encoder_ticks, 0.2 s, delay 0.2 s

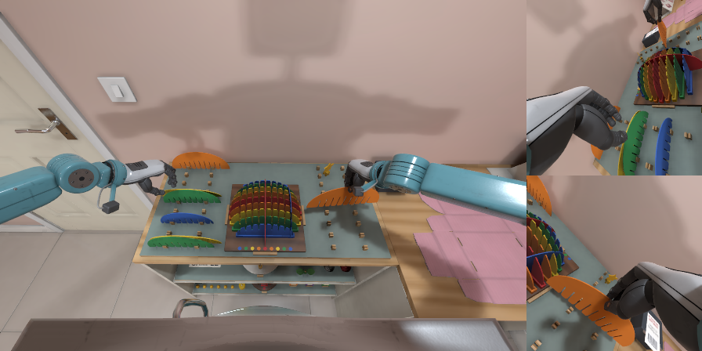R joints 58 58 -85 107 32 -50 62, 473 -267 190, 0 0 -100, 99 11 0, 0, tips 15 40 124, 20 52 125, 4 52 125. L joints 44 68 -67 103 77 -29 -12, 454 284 215, 10 -9 -99, -75 65 -14, 20, tips 15 -29 124, 22 -65 126, 4 -64 125. Torso joints 476. Base. Head 0 52. Camera 99 0 726, 62 0 -79, 0 -100 0
2708,2710,1085,3261,2410,1479,2754,0,15,40,124,20,52,125,4,52,125,2554,2818,1290,3220,2927,1718,1913,20,15,-29,124,22,-65,126,4,-64,125,476,0,0,2048,2048,2640

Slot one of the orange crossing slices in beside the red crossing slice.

2769,2693,1064,3282,2527,1533,2559,0,16,49,121,20,46,123,4,49,124,2554,2818,1290,3220,2927,1718,1912,21,15,-29,124,22,-65,126,4,-65,125,476,0,0,2048,2046,2639
